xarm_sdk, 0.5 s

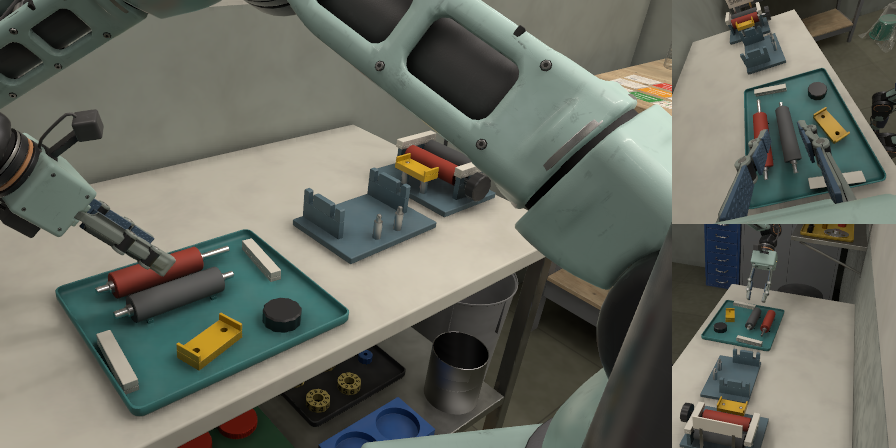R 490 333 106, 32 -60 -74, -88 -47 0, 49. Camera -166 258 517, 84 -20 -50, -19 -98 7
arm.set_servo_cartesian([490.2, 333.4, 105.9, -179.9, -42.5, -62.3])
arm.set_gripper_position(301)

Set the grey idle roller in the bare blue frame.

arm.set_servo_cartesian([500.4, 315.8, 44.5, -180.3, -41.8, -62.0])
